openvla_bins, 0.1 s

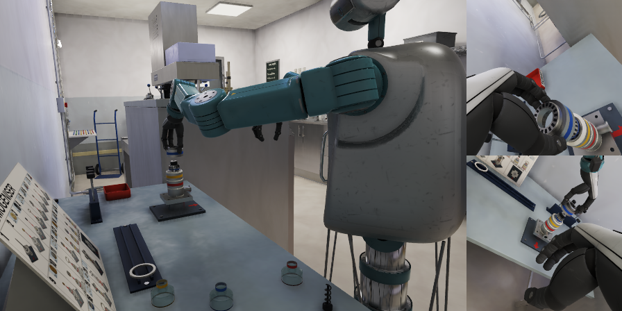R 129 -67 1126, 3 98 18, -98 6 -18, 38, tips 14 20 124, 24 73 125, 7 73 125. L -207 -23 1085, 4 98 17, 65 10 -75, 50, tips 15 -14 124, 24 -80 125, 6 -79 125. Base. Camera 393, -3 -98 -18

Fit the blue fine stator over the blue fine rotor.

128 128 128 128 128 128 101 128 128 128 128 128 128 128 128 128 128 128 129 128 128 128 93 128 128 128 128 128 128 128 128 128 128 128 128
